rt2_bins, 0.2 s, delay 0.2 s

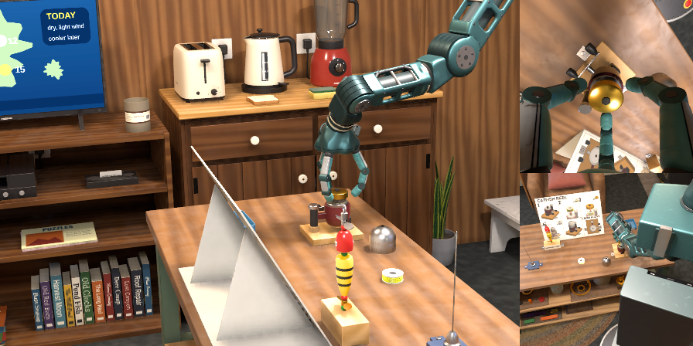R 469 272 107, -1 2 -100, -69 72 2, 60, tips 0 -38 153, 33 19 153, -33 19 152. Base. Camera 116 2051 697, 28 -92 -29, -96 -28 -3

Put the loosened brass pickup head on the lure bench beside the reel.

0 128 128 128 127 129 126 151 128 128 128 128 128 128 128 128 128 128 128 128
